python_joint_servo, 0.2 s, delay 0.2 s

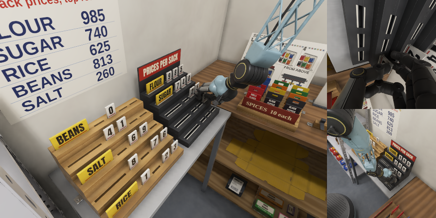R joints 68 56 17 118 2 -32 -53, 515 -549 892, 48 -44 -76, 82 -7 56, 0, tips 0 12 161, 30 32 178, 0 30 179, -30 -25 119. Torso joints 658. Camera 456 196 1364, 29 -74 -61, -93 -37 1
arm.servo_j([1.186, 0.983, 0.299, 2.059, 0.029, -0.556, -0.923])
arm.gripper.move(0.000)
arm.move_thumb(0.000, 0.012, 0.161)
arm.move_index(0.030, 0.032, 0.178)
arm.move_middle(0.000, 0.030, 0.179)
arm.move_ring(-0.030, -0.025, 0.119)
torso.move(0.658)

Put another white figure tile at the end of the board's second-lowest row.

arm.servo_j([1.187, 0.982, 0.299, 2.060, 0.029, -0.558, -0.922])
arm.gripper.move(0.007)
arm.move_thumb(0.000, 0.004, 0.167)
arm.move_index(0.030, 0.032, 0.177)
arm.move_middle(0.000, 0.037, 0.179)
